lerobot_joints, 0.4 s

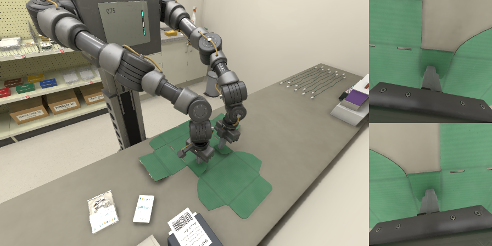R joints 77 -13 -125 26 -56 26 47, 638 -31 27, 1 14 -99, -100 -5 -2, 0. L joints 77 -4 -120 28 -59 24 29, 650 110 27, -1 -13 -99, 98 -22 2, 0. Torso joints 869. Camera 883 -397 630, -52 54 -66, 69 72 4
{"right_j1.pos": 76.6, "right_j2.pos": -12.7, "right_j3.pos": -125.0, "right_j4.pos": 25.5, "right_j5.pos": -55.9, "right_j6.pos": 26.3, "right_j7.pos": 47.4, "right_grip.pos": 0, "left_j1.pos": 77.1, "left_j2.pos": -3.6, "left_j3.pos": -119.9, "left_j4.pos": 28.4, "left_j5.pos": -58.9, "left_j6.pos": 24.4, "left_j7.pos": 28.8, "left_grip.pos": 0, "t1.pos": 869.3}

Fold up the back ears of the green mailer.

{"right_j1.pos": 84.1, "right_j2.pos": -5.2, "right_j3.pos": -114.2, "right_j4.pos": 45.8, "right_j5.pos": -64.5, "right_j6.pos": 14.5, "right_j7.pos": 51.0, "right_grip.pos": 0, "left_j1.pos": 83.8, "left_j2.pos": 5.3, "left_j3.pos": -110.2, "left_j4.pos": 49.8, "left_j5.pos": -66.3, "left_j6.pos": 12.4, "left_j7.pos": 33.6, "left_grip.pos": 0, "t1.pos": 869.4}
